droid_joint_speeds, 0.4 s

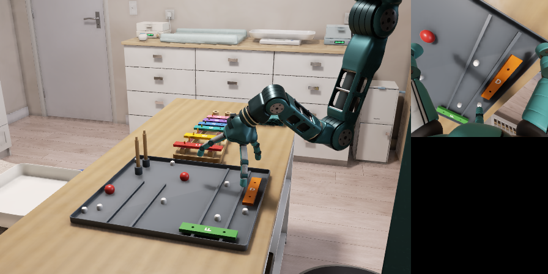R joints -58 10 117 -33 -88 -146, 357 298 847, 17 3 -98, -96 -22 -17, 148, tips 0 -105 138, 91 53 139, -91 53 139. Torso joints 625. Base. Camera -165 1290 1366, 49 -79 -35, -85 -53 0

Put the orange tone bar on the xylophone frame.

[-0.13, -0.06, -0.08, -0.01, 0.11, 0.08, 0.00, 0.000, 0.000, 0.000, 0.000, 0.000, 0.000, 0.000, 0.000, 0.000, 0.000, 0.000, 0.000, 0.000]
